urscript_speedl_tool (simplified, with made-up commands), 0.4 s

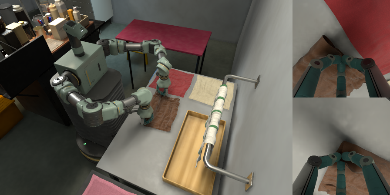R -44 960 689, 0 100 0, 41 0 91, 2, tips 0 -9 145, 8 5 146, -8 4 145. L 79 958 926, 0 100 0, 58 0 82, 0, tips 0 9 145, 7 -4 145, -5 -3 144. Base. Camera 1769, -3 73 68, 100 4 0

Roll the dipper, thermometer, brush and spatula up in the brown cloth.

right: speedl(in_tool([-0.004, 0.001, 0.012, 0.00, 0.00, 0.00]), a=5)
right: rq_move(255)
right: set_thumb([0.000, 0.000, 0.000])
right: set_index([0.000, 0.000, 0.000])
right: set_middle([0.000, 0.000, 0.000])
left: speedl(in_tool([0.003, 0.000, 0.014, 0.00, 0.00, 0.00]), a=5)
left: rq_move(255)
left: set_thumb([0.000, 0.000, 0.000])
left: set_index([0.000, 0.000, 0.000])
left: set_middle([0.000, 0.000, 0.000])
set_base([0.000, 0.000, 0.000])
